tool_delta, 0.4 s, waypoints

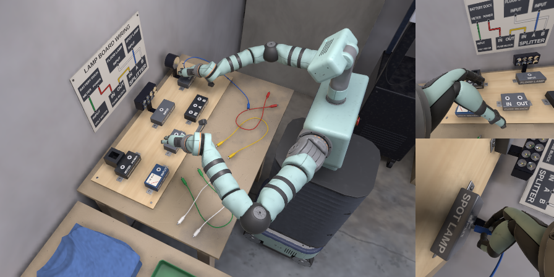R -115 1167 1244, -22 48 85, -97 1 -26, 0, tips 13 31 89, 15 49 92, 5 38 52. L -114 1041 727, 2 82 57, 100 0 -4, 81, tips 13 10 103, 18 -89 104, 3 -89 105. Base. Camera 2120, 0 82 58, 100 0 0

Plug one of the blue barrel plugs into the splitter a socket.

R505496502500500500500t507526479i508470473m500500500 L500501499500500500500 B500500500
